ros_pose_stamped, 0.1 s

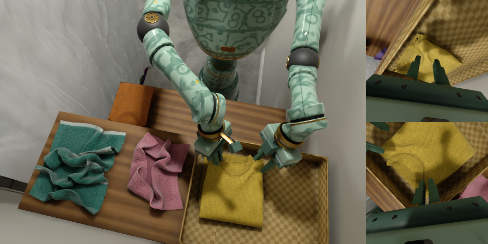R 646 -28 481, 35 22 -91, 83 -53 19, 8. L 647 100 486, 32 -24 -92, 89 40 20, 30. Base. Camera 825 -92 1202, -37 -7 -93, -11 99 -3
right_pose: {position: {x: 0.6464, y: -0.0285, z: 0.4811}, orientation: {x: -0.849, y: -0.484, z: -0.211, w: 0.010}}
right_gripper: {position: 0.0085}
left_pose: {position: {x: 0.6466, y: 0.1001, z: 0.4864}, orientation: {x: 0.548, y: 0.811, z: -0.012, w: 0.205}}
left_gripper: {position: 0.0299}
base: {forward: 0.0000, left: 0.0000, turn_left: 0.000}

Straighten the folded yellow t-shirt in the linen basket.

right_pose: {position: {x: 0.6625, y: -0.0278, z: 0.4704}, orientation: {x: -0.846, y: -0.486, z: -0.219, w: -0.003}}
right_gripper: {position: 0.0005}
left_pose: {position: {x: 0.6499, y: 0.1035, z: 0.4898}, orientation: {x: 0.573, y: 0.795, z: -0.001, w: 0.199}}
left_gripper: {position: 0.0329}
base: {forward: 0.0000, left: 0.0001, turn_left: 0.000}
